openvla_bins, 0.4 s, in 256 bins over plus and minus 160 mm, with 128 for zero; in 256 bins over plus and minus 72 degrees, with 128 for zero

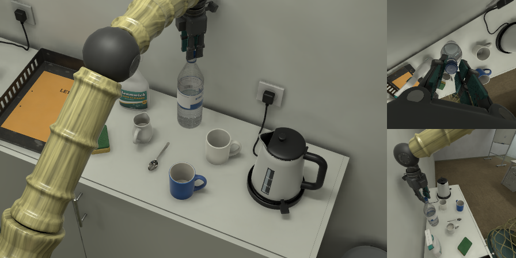R -4 -239 1773, -3 64 77, 36 73 -58, 27. Camera 1553, 3 -63 -77

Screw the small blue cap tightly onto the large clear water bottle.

127 131 133 128 128 128 1
